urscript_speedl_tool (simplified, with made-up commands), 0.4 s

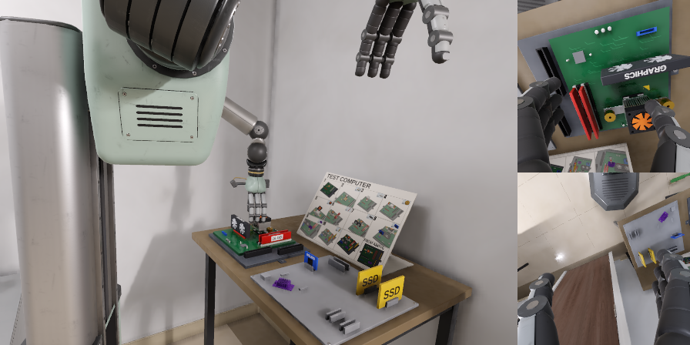R 203 -92 469, 0 100 0, -20 0 98, 126, tips 0 -75 145, 23 74 147, 0 74 147, -23 74 147. L -3 361 1128, -2 100 -1, -24 0 97, 109, tips 0 65 146, 23 -62 147, 0 -62 147, -23 -62 147. Base. Camera 482, 1 18 98, 100 -5 0

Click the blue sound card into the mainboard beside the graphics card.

right: speedl(in_tool([0.000, 0.000, 0.000, 0.00, 0.00, 0.00]), a=5)
right: rq_move(0)
right: set_thumb([0.000, 0.000, 0.000])
right: set_index([0.000, 0.000, 0.000])
right: set_middle([0.000, 0.000, 0.000])
right: set_ring([0.000, 0.000, 0.000])
left: speedl(in_tool([-0.051, -0.080, 0.001, -0.01, 0.01, 0.45]), a=5)
left: rq_move(86)
left: set_thumb([0.000, -0.015, -0.002])
left: set_index([0.000, 0.035, 0.000])
left: set_middle([0.000, 0.035, 0.000])
left: set_ring([0.000, 0.034, 0.000])
set_base([0.000, 0.000, 0.000])
